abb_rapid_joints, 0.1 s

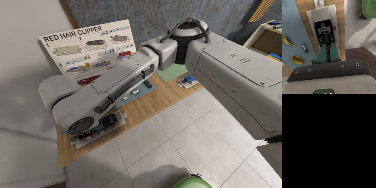R joints 18 87 -101 123 81 -83 14, 705 260 893, 0 0 -100, -100 -3 0, 15. Torso joints 390. Base. Head -28 54. Camera 506 161 1301, 51 -27 -81, -47 -88 0
MoveAbsJ [18.2,86.9,-100.6,122.9,81.4,-82.8,14.1], vmax, fine, tool0;
g_MoveTo 14.9;
Set_torso [390.0];
Set_base [0.0,0.0,0.0];
Set_head [-28.0,54.4];

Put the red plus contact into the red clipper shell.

MoveAbsJ [18.3,86.7,-100.9,122.9,81.0,-82.7,14.0], vmax, fine, tool0;
g_MoveTo 8.8;
